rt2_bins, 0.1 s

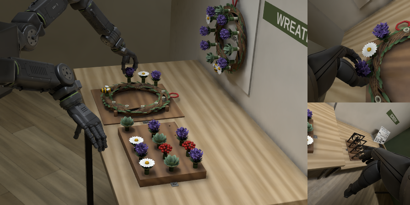R 499 -32 207, -1 -1 -100, 100 -7 -1, 81, tips 13 -10 103, 18 89 104, 3 90 105, -11 90 102, -24 88 86. L 197 771 77, 0 -1 -100, -32 -95 1, 47, tips 14 -10 104, 19 -69 105, 4 -69 105, -8 -35 47, -18 -35 43. Base. Camera 1197 -1110 957, -38 82 -44, 90 43 3

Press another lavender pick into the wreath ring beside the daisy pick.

0 128 128 128 128 128 128 0 128 128 128 128 128 128 128 128 128 128 128 128 128 128 128 129 127 139 128 128 127 69 128 132 128 128 124 128 128 124 128 128 128 130 128 129 129 128 128 128
